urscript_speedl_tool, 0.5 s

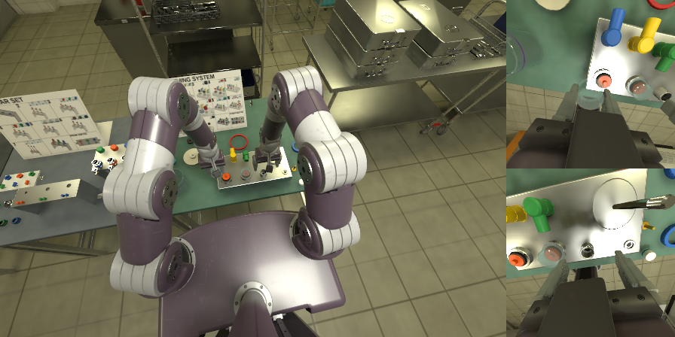R 58 759 418, -1 100 0, 98 1 19, 88. L -160 742 383, -1 100 0, 98 1 20, 45. Base. Camera 889, 0 88 47, 100 0 0

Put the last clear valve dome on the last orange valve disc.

speedl(in_tool([-0.025, 0.264, 0.057, -0.01, 0.01, 0.00]), a=5) # right
rq_move(15) # right
speedl(in_tool([-0.003, 0.052, 0.036, 0.01, 0.00, 0.02]), a=5) # left
rq_move(158) # left
set_base([0.000, 0.000, 0.000])
